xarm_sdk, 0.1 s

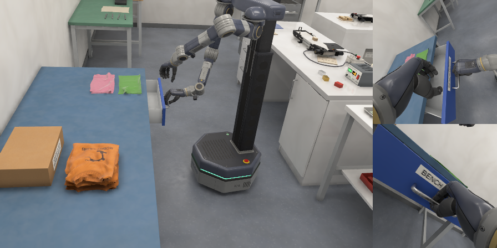R 501 6 685, 60 -8 -79, 79 -10 61, 0, tips 16 42 123, 21 50 125, 6 46 123, -12 47 121, -27 57 109. L 510 91 901, 2 -5 -100, -34 94 -6, 36, tips 15 -21 125, 21 -72 125, 4 -72 125, -13 -73 122, -28 -74 109. Base. Camera 993 1914 1727, -27 -81 -52, -96 28 7
right.set_servo_cartesian([501.0, 5.7, 685.2, 142.4, 0.0, 82.4])
right.set_gripper_position(0)
right.move_thumb(15.6, 42.2, 122.9)
right.move_index(20.9, 50.3, 125.2)
right.move_middle(5.5, 46.0, 123.0)
right.move_ring(-11.8, 47.3, 121.4)
right.move_little(-27.5, 57.2, 109.4)
left.set_servo_cartesian([510.0, 91.4, 901.4, -176.7, 0.1, -159.8])
left.set_gripper_position(317)
left.move_thumb(15.0, -21.1, 124.8)
left.move_index(21.1, -71.8, 125.2)
left.move_middle(3.9, -72.1, 125.1)
left.move_ring(-12.7, -72.6, 121.9)
left.move_little(-27.8, -74.4, 109.3)
base.move(0.0, 0.0, 0.0)

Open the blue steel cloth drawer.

right.set_servo_cartesian([479.8, 9.3, 688.5, 142.2, -0.2, 82.1])
right.move_thumb(20.7, 76.4, 102.4)
right.move_index(18.8, 27.2, 113.2)
right.move_middle(5.1, 40.1, 119.6)
right.move_ring(-11.4, 42.3, 118.9)
right.move_little(-26.8, 54.2, 108.4)
left.set_servo_cartesian([509.8, 91.4, 901.5, -176.8, 0.1, -159.8])
left.set_gripper_position(318)
left.move_thumb(14.4, -20.5, 124.5)
left.move_index(21.1, -71.1, 125.3)
left.move_middle(3.9, -71.5, 125.3)
left.move_ring(-12.6, -72.7, 121.9)
left.move_little(-27.8, -74.6, 109.3)
base.move(0.1, 0.0, 0.0)
